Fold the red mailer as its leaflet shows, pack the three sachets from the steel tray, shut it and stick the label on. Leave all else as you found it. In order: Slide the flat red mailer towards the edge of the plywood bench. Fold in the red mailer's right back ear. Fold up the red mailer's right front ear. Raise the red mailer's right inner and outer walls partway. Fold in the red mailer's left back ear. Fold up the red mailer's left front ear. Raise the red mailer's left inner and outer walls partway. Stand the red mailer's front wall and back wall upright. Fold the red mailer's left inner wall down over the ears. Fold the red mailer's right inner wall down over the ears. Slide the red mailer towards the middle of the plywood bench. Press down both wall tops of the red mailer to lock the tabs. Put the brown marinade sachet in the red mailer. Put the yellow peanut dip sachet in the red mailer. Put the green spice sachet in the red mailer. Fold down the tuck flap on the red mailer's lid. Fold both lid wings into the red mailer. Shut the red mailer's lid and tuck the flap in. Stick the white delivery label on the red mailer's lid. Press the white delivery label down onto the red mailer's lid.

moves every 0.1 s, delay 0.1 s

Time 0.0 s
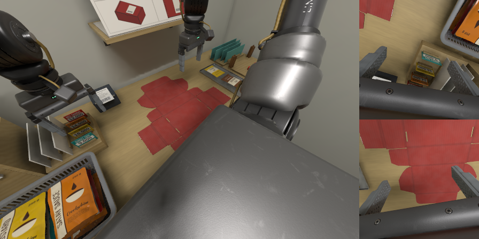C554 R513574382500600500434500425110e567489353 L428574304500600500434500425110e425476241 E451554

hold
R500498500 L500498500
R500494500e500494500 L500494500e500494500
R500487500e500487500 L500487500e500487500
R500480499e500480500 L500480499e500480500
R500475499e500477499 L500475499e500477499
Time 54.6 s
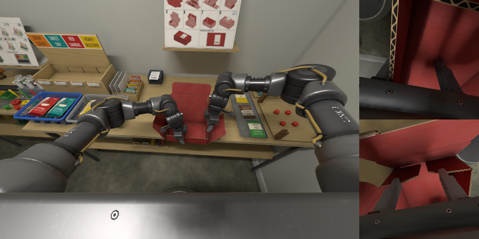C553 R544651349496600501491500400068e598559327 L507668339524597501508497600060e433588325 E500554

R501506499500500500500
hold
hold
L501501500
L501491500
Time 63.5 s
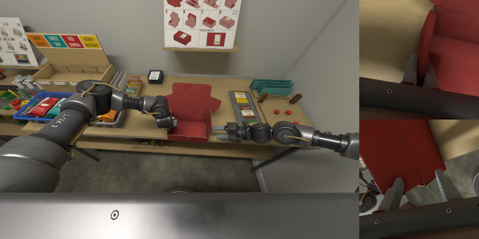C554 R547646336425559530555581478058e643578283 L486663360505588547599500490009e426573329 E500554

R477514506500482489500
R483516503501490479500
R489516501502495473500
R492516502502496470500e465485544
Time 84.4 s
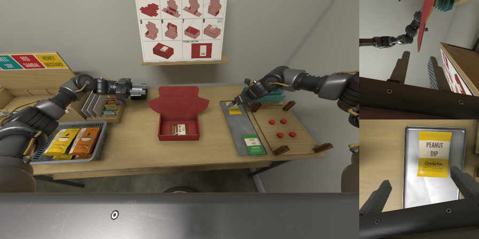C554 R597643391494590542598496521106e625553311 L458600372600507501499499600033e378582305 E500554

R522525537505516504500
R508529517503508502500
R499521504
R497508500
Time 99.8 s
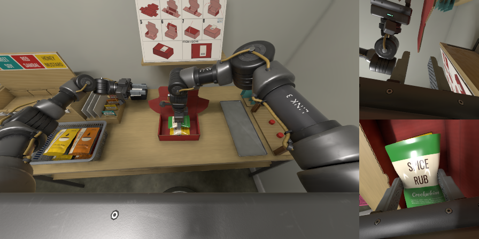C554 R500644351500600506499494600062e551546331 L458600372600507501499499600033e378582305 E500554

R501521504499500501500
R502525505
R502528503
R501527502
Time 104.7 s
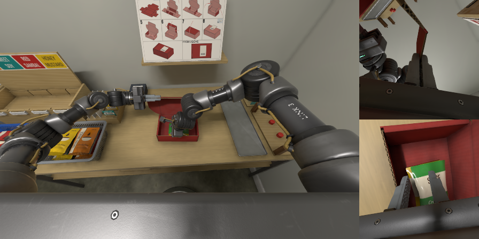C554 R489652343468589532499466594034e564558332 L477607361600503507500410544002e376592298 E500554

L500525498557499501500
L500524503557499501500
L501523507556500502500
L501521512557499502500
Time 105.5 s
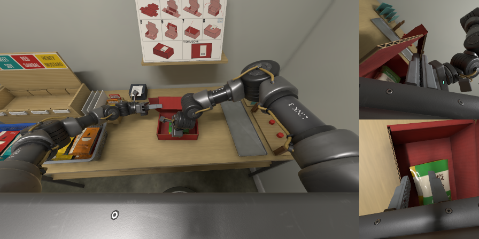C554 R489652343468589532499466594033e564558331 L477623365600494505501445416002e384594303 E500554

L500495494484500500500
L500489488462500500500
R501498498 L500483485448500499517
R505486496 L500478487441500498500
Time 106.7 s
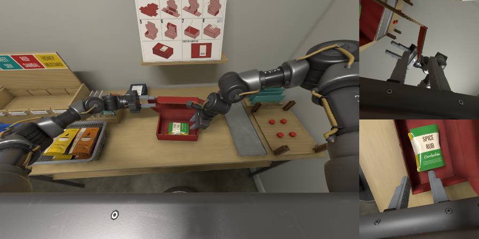C554 R523628339461591513509489599034e610540320 L467609361600507503506402520033e371583299 E500554

R559465512487504506500e553482463 L486495509533522520500
R542464531490503505500e525482479 L492496508536524522500
R521464550492502503500 L492497507537525523500
R502469564 L490498507537525523500
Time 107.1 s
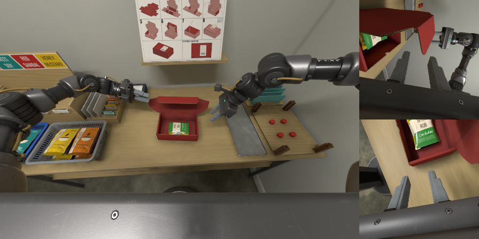C554 R542614346454589501513505599034e622533311 L461607364592536484531409471033e377558313 E500554

R492478567498500500500 L488499509536524522500
R490496554 L489498511536524522500
R492510538 L492497512536524522500
R497513519 L498500511536524523500
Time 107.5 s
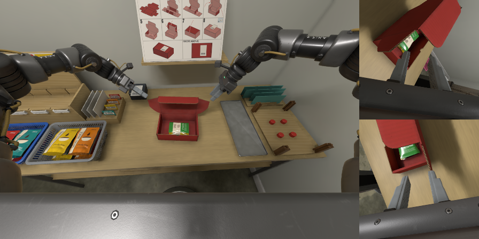C554 R542608369453588498513509599034e609531320 L458607368570570484534447422033e387535318 E500554

R500507507 L503504509534523522500
L508510506524516515500
L510513503513508508500
L507511501505503503500
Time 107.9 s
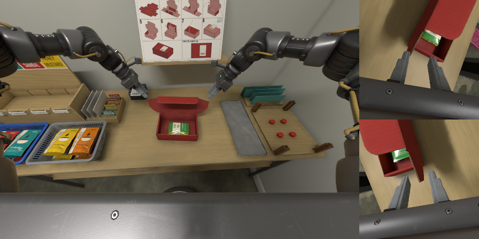C554 R540611373453588499513509599034e606532321 L458609371548588500519490402033e392527320 E500554

hold
hold
hold
L501499499
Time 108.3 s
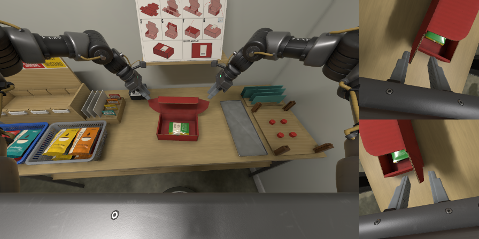C554 R540611372453588499514509599034e607532321 L460611371546589501517493402033e393527320 E500554

hold
R499501500 L500501501
R496505499500501500500 L501505502499501499500
R492509497500503501500 L503511502499503499500
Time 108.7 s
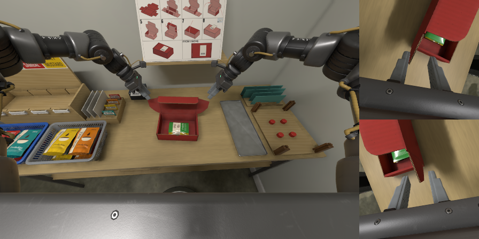C554 R540611372453588499514508599034e607533321 L460611372546589501517492402033e394528320 E500554

R488516496500503501500 L506517503
R486521496501503500500 L509521502500503500500
R488521497 L508520502
R491515499500502500496 L506515500499500500496
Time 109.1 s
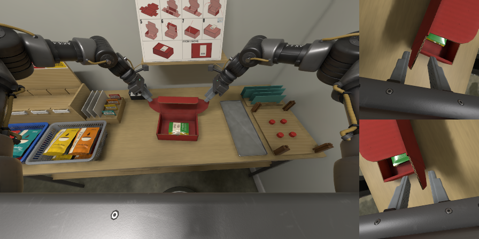C554 R535618371453588501518508598034e605538322 L463618373547588499513491401033e397532323 E500554

R495508499497505500500 L504507500497495500500
R497503499494510500488 L503502499495490500488
R499500499491517500500 L501500499492483500500
R499499499489522501494 L501499499489478500495
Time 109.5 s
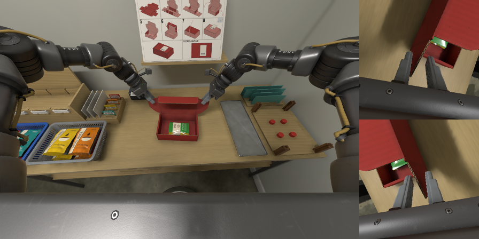C554 R534621371453588501527513595022e605540323 L464621373547588498522486403021e398535324 E500554

R499499498488524501500 L501499498487475500500
R499499497487525500500 L501499496486475500500
R498499494486525500500 L502500493486475501500
R497500491486525501500e504504498 L503500490487475500500
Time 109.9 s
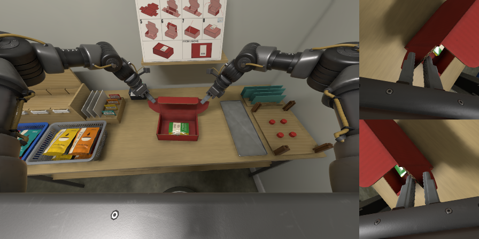C554 R533621370453588502556528578016e606543323 L464621371547588499552471420017e396537323 E500554

R495500489487525502500 L505500489487476498497
R493500489487524505500 L507500489486476496508e489508496
R490500490486523508500 L509500491485477493490
R489500492485523511500 L511501492485477490510
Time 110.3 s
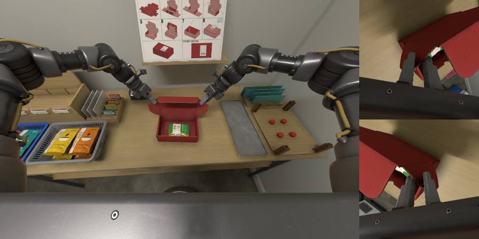C554 R532620366450587502576543549017e610546321 L466620368550587499574457448016e392540322 E500554

R488500494485522512500 L512501494485478488500
R488501496485521512503 L509503494484478488510
R485502496485521513500 L513503494484478487500
R484504495488521513500 L515503493488480487500
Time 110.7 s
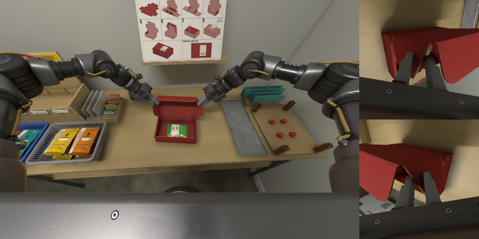C554 R527620364438578502578561515021e615555318 L470620365563578499577438482025e386550319 E500554

R489506489500514509497 L511504489500487491500
R495509483512506504500 L506507483511495495500
R499512480518501501500 L504510480518499498500
R500514481520500500500 L503512481520501499500
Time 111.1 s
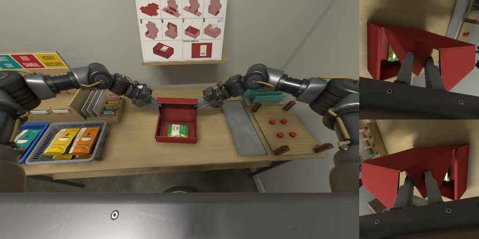C554 R523621359431571516572569506021e623563312 L473622361570571512572431492021e377557312 E500554

R500517484520500499500 L503514483520501500500
R500519485519500499500 L503516484520501500500
R501523485519499499496 L503520484519501500500
R501526485519499499509 L503523483519501499500
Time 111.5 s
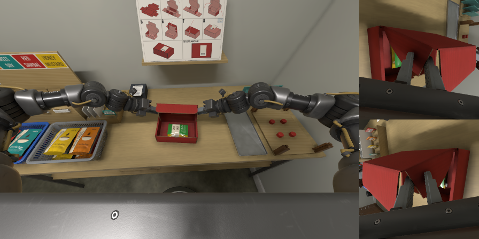C553 R523625352431564534572565524021e629571305 L473626354570564531571435473021e370565305 E500554

R501530486519500500500e509536476 L503526484520501499500e491532479
R499530486519500500500 L502526486520501499500e493535478
R499531486520500500500 L501527487520501500500e497538478
R499530488519500500500 L500527489520501500500e500540478
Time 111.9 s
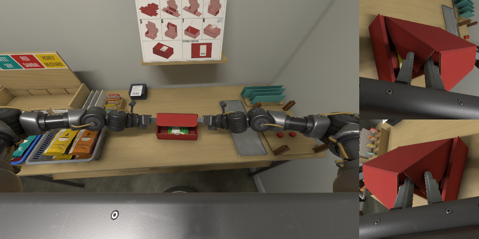C554 R523635346432554550573555540021e631586294 L473636347571553546571444457020e367579296 E500554

R500527492516500499500 L500524492517500500500
R500521496513499499500 L500518496513500500500
R500513499 L501510498
hold
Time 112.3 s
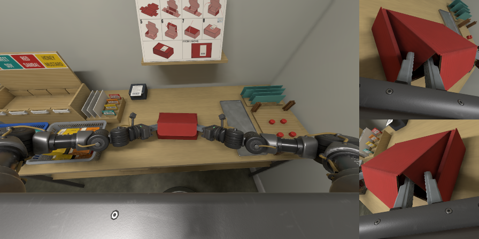C554 R523644343432543560573546550021e631597287 L473644344571543556571454446020e367589290 E500554

R500502500501500500500
R500502500 L501500500501500500500
hold
hold
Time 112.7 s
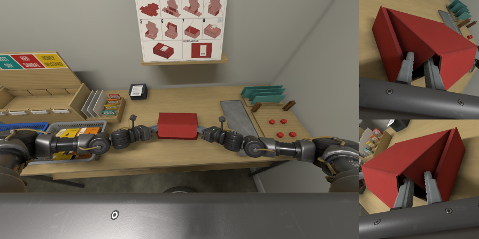C554 R523644343432542561573545551021e631597286 L473645344571542557571455446020e368590290 E500554

hold
R504497494500499500504 L496496495500501500505
R510492488 L489492489
R520487480 L479486481
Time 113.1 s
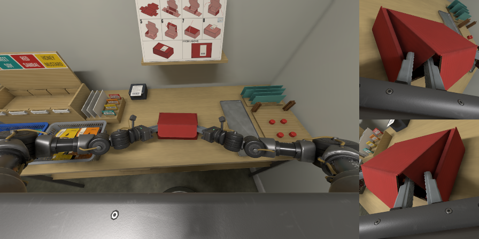C554 R524644341432542560573545551025e633596284 L472644343571542557571455445025e366588288 E500554

R527481477500499499500 L474484482498501499500
R531470484499491495500 L478490508487505498500
R529461496497482490500 L486499541475509498500
R516465510494472484500 L489504563467511498500e522462551
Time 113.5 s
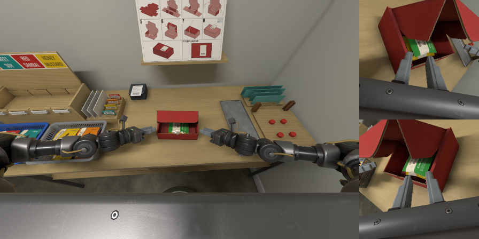C553 R535634335430545555571542556025e644581281 L464639343574546549567448447025e361578290 E500554

R503475519492466480540 L489504565465511499475
R496483519492465479540e473451557 L489502556469510499500
R494486514493468480540e466457555 L491500547473509499500
R494488510494470482540e460461552 L493499541476508498500
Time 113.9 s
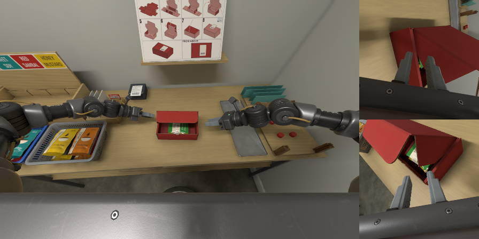C554 R536625339428567518551533580043e637561297 L460641364580558514559427466012e376569308 E500554

R496489509494472483540 L499500536480507499500e562493544
R498491510495474484530 L506505530484505499500e562498537
R497491511495476485500 L511509527487504500500e566507529
R497491510495476486500 L515512521489504500500e569520521
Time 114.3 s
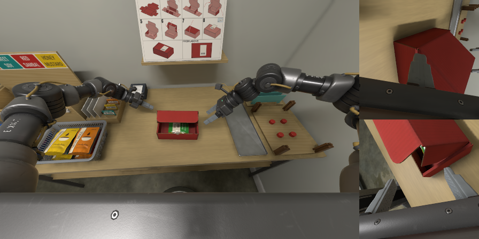C554 R535621343443581488525531592095e619548315 L460642378581557491555419482000e401569323 E500554

R496490509495477487500 L527517510493503500500
R497491508496481489500 L538523500496502500500
R498495504498489493500 L545527495498501499500
R500498501 L543526494
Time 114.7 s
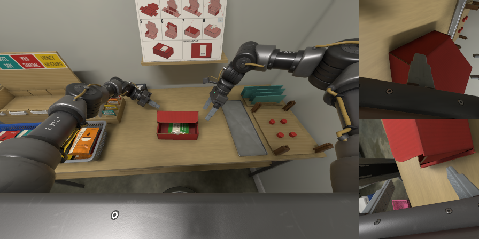C554 R534618347463588469504535594095e601538325 L472649382581556482554417488000e423579326 E500554

L537522495500500500500
L527515497
L513508499
L503503500
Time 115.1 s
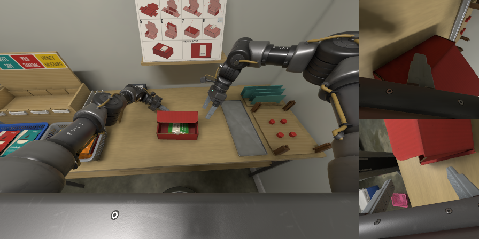C554 R534617347464588468503535594095e599538325 L485656381581556482554417488000e433586325 E500554

hold
hold
R489501501501500500497
R475501501
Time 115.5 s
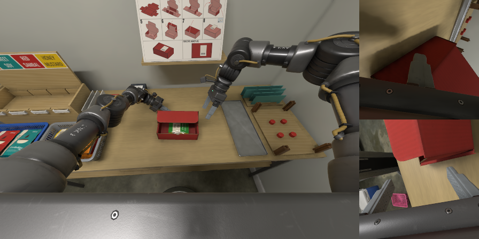C554 R534617347464588469503535594095e599538325 L485657381581555482554417488000e434586325 E500554

R457500502501499500500
R444500503501499500500 L498500499
R438501504502499500500 L497500497
R438501503502500500500 L496500493
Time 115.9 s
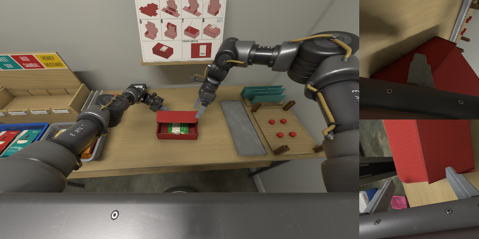C554 R516618349465588469502534594092e583539330 L485657380581556482554417488000e432585325 E500554

R441501502503500500500 L497499491
R445503501 L497499491
R453507499503500500500 L498499494501500501500
R463512496504500500491
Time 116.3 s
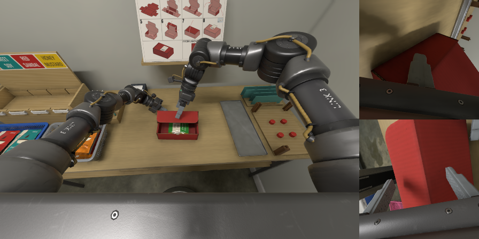C554 R493619350465589472502531595092e564541332 L484657377581556482554417488000e424582326 E500554

R479518490508500500500
R493523486513500500495
R501525485516500500500
R501525486517500500508
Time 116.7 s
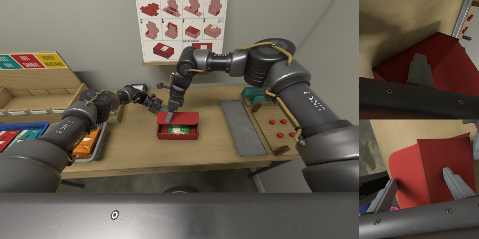C554 R485626346466593484502518598083e564546332 L484656377581556483555417488000e423581326 E500554

R500525488516500500500
R499524492516500500495
R500519498516500500500
R501514504516500500488
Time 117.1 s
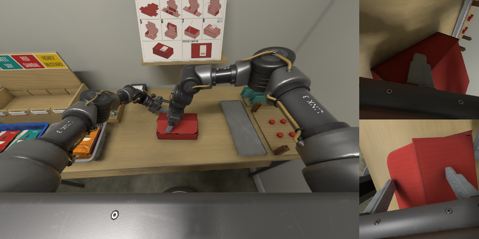C554 R485636342466594505502495600087e566550332 L484656377581556483555417488000e423581326 E500554

R501510508515500500500
R501508510514500499487
R500505512510500499500
R500504512505500500490
